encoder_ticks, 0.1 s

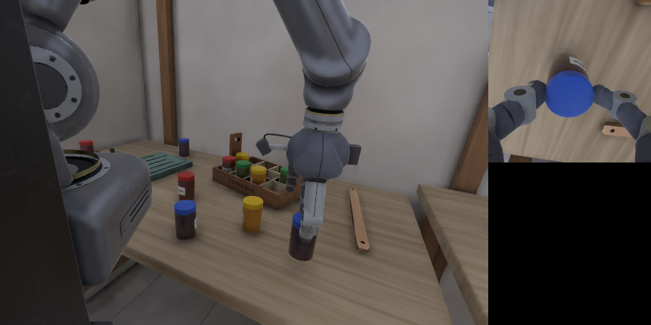R joints 39 20 -42 133 21 40 -102, 158 -377 121, 7 -2 -100, 97 -24 7, 42, tips 0 -34 175, 30 111 168, 0 32 177, -30 110 168. Torso joints 761. Base. Camera -227 -222 364, 94 -8 -33, -7 -100 5
2495,2272,1566,3562,2287,2501,885,42,0,-34,175,30,111,168,0,32,177,-30,110,168,761,0,0,2048

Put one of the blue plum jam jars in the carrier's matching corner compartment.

2408,2244,1545,3526,2203,2561,978,28,0,-9,167,30,103,173,0,-5,163,-30,102,173,761,0,0,2048
